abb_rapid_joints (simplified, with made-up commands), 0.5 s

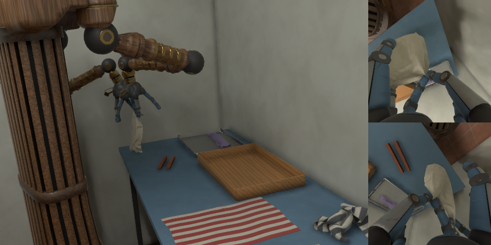R joints 7 71 -98 116 60 -92 38, 447 170 259, 16 5 -99, 30 95 10, 0, tips 0 -4 179, 115 0 177, 0 14 177, -121 0 176. L joints 98 47 -104 139 45 -90 -60, 511 304 259, 37 -17 -91, 14 98 -13, 0, tips 0 3 178, 116 0 177, 0 -15 178, -116 0 177. Torso joints 512. Base. Camera -579 -1548 725, 59 76 -26, 77 -63 -8
T_ROB_R: MoveAbsJ [6.6,71.4,-97.5,115.9,60.1,-91.8,38.1], v10, fine, tool0;
T_ROB_R: g_MoveTo 0.0;
T_ROB_R: Set_thumb [0.0,-4.1,178.8];
T_ROB_R: Set_index [115.0,0.1,177.0];
T_ROB_R: Set_middle [-0.1,14.1,177.0];
T_ROB_R: Set_ring [-120.6,0.0,175.6];
T_ROB_L: MoveAbsJ [97.8,47.0,-103.7,139.0,45.3,-90.1,-60.1], v10, fine, tool0;
T_ROB_L: g_MoveTo 0.0;
T_ROB_L: Set_thumb [0.0,3.3,178.1];
T_ROB_L: Set_index [115.9,-0.2,177.1];
T_ROB_L: Set_middle [0.1,-15.4,177.9];
T_ROB_L: Set_ring [-116.0,-0.4,177.0];
Set_torso [512.2];
Set_base [0.0,0.0,0.0];

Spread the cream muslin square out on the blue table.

T_ROB_R: MoveAbsJ [6.0,71.5,-97.3,116.4,60.0,-92.5,39.0], v20, fine, tool0;
T_ROB_R: Set_thumb [0.0,9.4,170.6];
T_ROB_R: Set_index [115.1,0.1,176.9];
T_ROB_R: Set_middle [-0.2,-0.7,169.0];
T_ROB_R: Set_ring [-120.4,0.0,175.7];
T_ROB_L: MoveAbsJ [98.8,47.3,-103.8,139.9,45.7,-90.0,-60.2], v20, fine, tool0;
T_ROB_L: Set_thumb [0.0,-7.6,171.1];
T_ROB_L: Set_index [115.6,-0.2,177.3];
T_ROB_L: Set_middle [0.2,0.6,168.8];
T_ROB_L: Set_ring [-116.5,-0.4,176.8];
Set_base [0.0,0.2,0.0];
